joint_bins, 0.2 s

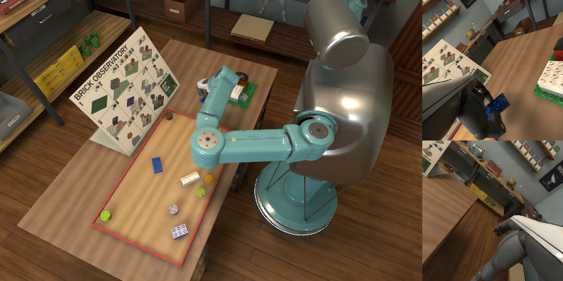R joints 128 98 -76 131 -95 92 -137, 419 -420 205, 0 0 -100, 98 -20 0, 96, tips 15 -12 123, 21 106 124, 4 106 125. L joints 109 35 -91 120 57 -75 69, 533 67 72, 0 0 -100, -94 35 0, 16, tips 17 -25 107, 17 -67 108, 6 -45 62. Torso joints 143. Base. Camera 229 743 888, 21 -51 -83, -92 -40 1

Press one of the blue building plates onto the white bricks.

128 128 128 128 128 128 128 255 128 128 128 128 128 128 128 128 128 129 92 127 125 122 97 176 3 128 128 128 128 128 128 128 128 128 128 128 128 128
